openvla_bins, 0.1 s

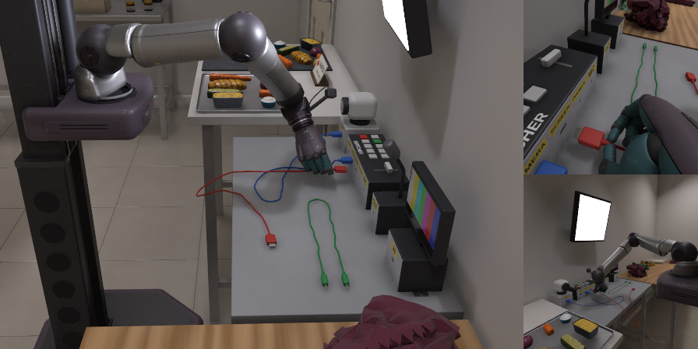R 182 -5 1466, 46 78 41, -1 47 -88, 0, tips 18 36 106, 19 53 108, 7 44 67, -10 42 60, -21 40 54. Base. Camera 1518, 1 -88 -47

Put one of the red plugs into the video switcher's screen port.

128 128 128 128 128 128 1 128 128 128 128 128 128 128 128 129 128 127 128 128 128 128 128 128 128
